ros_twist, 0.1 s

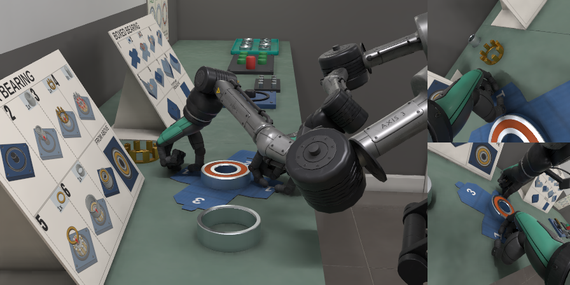R 399 127 -3, 14 -4 -99, 95 -27 14, 6, tips 17 32 106, 18 62 108, 6 43 74, -10 40 66, -21 39 60. L 591 107 -1, -11 2 -99, -99 13 11, 7, tips 18 -32 107, 18 -64 109, 6 -43 75, -10 -40 66, -21 -39 60. Base. Camera 161 1061 426, 34 -88 -32, -93 -36 -1

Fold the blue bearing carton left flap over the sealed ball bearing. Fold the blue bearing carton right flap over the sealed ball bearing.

right_twist: {linear: {x: 0.000, y: 0.000, z: 0.000}, angular: {x: 0.00, y: 0.00, z: 0.00}}
right_gripper: {position: 0.007}
right_thumb: {thumb_x: 0.002, thumb_y: -0.010, thumb_z: 0.001}
right_index: {index_x: 0.000, index_y: 0.000, index_z: 0.000}
right_middle: {middle_x: 0.000, middle_y: 0.000, middle_z: 0.000}
right_ring: {ring_x: 0.000, ring_y: 0.000, ring_z: 0.000}
right_little: {little_x: 0.000, little_y: 0.000, little_z: 0.000}
left_twist: {linear: {x: -0.009, y: -0.001, z: 0.018}, angular: {x: 0.00, y: 0.00, z: 0.00}}
left_gripper: {position: 0.006}
left_thumb: {thumb_x: 0.000, thumb_y: 0.000, thumb_z: 0.000}
left_index: {index_x: 0.000, index_y: 0.000, index_z: 0.000}
left_middle: {middle_x: 0.000, middle_y: 0.000, middle_z: 0.000}
left_ring: {ring_x: 0.000, ring_y: 0.000, ring_z: 0.000}
left_little: {little_x: 0.000, little_y: 0.000, little_z: 0.000}
cmd_vel: {linear: {x: 0.000, y: 0.000}, angular: {z: 0.00}}
